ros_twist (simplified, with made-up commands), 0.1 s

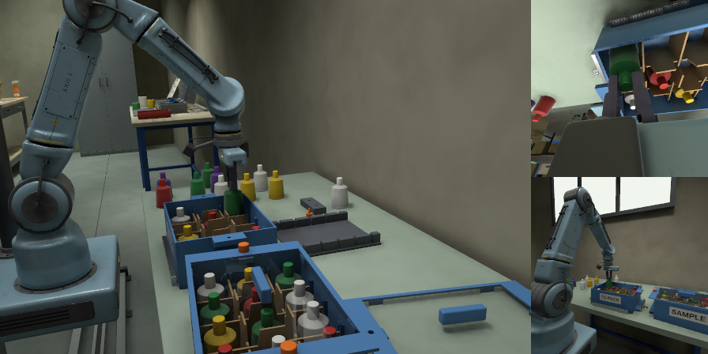R 464 1 130, 0 -1 -100, 0 -100 1, 15. Base. Camera 253 -996 401, 27 93 -25, 95 -29 -4

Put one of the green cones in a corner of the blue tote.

twist: {linear: {x: 0.001, y: 0.001, z: -0.099}, angular: {x: 0.00, y: 0.00, z: 0.00}}
gripper: {position: 0.000}
cmd_vel: {linear: {x: 0.000, y: 0.000}, angular: {z: 0.00}}
